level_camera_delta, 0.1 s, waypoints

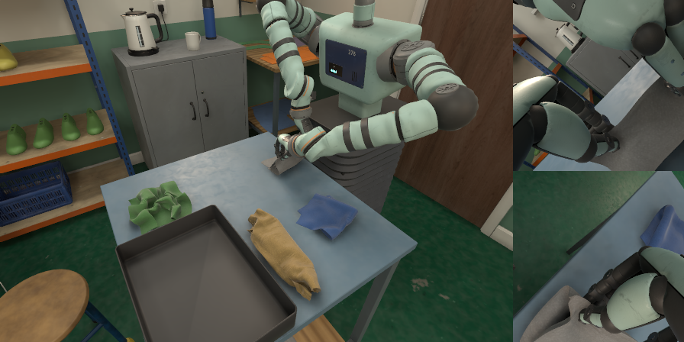R 144 509 796, -19 93 31, 49 37 -79, 0, tips 12 31 105, 17 43 105, 5 44 106. L 74 508 752, -19 93 32, 49 38 -79, 0, tips 13 -31 105, 18 -42 105, 5 -40 105. Base. Camera 576, -1 60 80, 100 1 0

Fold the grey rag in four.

R500499500500500500500t506532483i499481490m499489493 L499500500t504469484i497521489m500509494 B500499500
